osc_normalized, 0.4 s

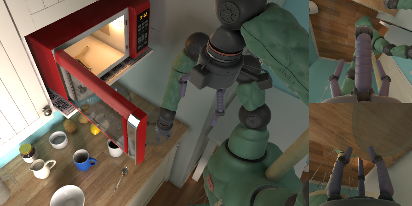R 334 -363 81, 2 -7 -100, 25 -96 7, 46. L 342 -30 769, 0 0 -100, 0 -100 0, 102. Camera 536 302 1190, -14 -63 -77, -99 14 6

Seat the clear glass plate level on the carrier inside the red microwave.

[-0.006, 0.014, -0.147, 0.000, 0.000, 0.000, 0.10, 0.000, 0.000, 0.000, 0.000, 0.000, 0.000, -1.00]
